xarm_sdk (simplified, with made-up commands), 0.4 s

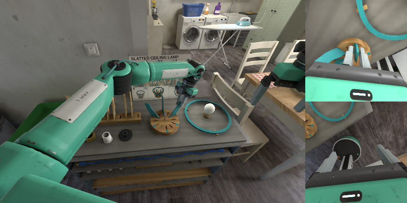R 499 -280 337, 0 0 -100, 0 -100 0, 110. L 675 -6 112, -21 17 -96, -65 -76 1, 17. Base. Head 14 42. Camera 138 18 603, 72 18 -68, 24 -97 0
right.set_servo_cartesian([499.4, -280.3, 337.3, -179.9, 0.2, 0.0])
right.set_gripper_position(850)
left.set_servo_cartesian([675.2, -5.6, 112.3, 179.6, 15.8, -40.7])
left.set_gripper_position(134)
base.move(0.0, 0.0, 0.0)
head.move(14.1, 42.2)

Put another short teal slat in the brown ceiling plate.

right.set_servo_cartesian([498.7, -280.3, 337.7, -179.9, 0.2, 0.0])
left.set_servo_cartesian([674.2, -5.8, 121.7, 179.7, 15.7, -40.7])
base.move(0.2, -0.2, 0.0)
